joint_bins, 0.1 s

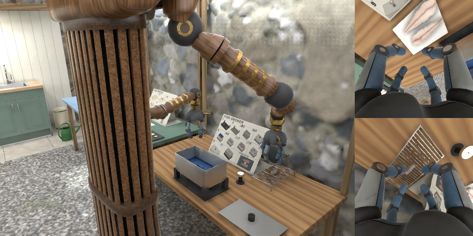R joints 45 55 -103 67 61 -67 -52, 700 -303 137, -1 1 -100, 11 99 1, 64, tips 0 -42 179, 42 0 179, 0 42 179, -41 0 179. L joints -52 6 51 99 -4 -102 94, 566 194 189, 0 0 -100, 5 -100 0, 66, tips 0 43 178, 43 0 179, 0 -43 179, -42 0 179. Torso joints 712. Base. Camera -583 -957 862, 62 72 -32, 75 -66 -4

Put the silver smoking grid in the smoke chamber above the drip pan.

125 128 130 121 130 129 122 84 128 128 128 128 128 128 128 128 128 128 128 128 128 128 128 128 128 128 128 87 128 128 128 128 128 128 128 128 128 128 128 128 128 128 128 128
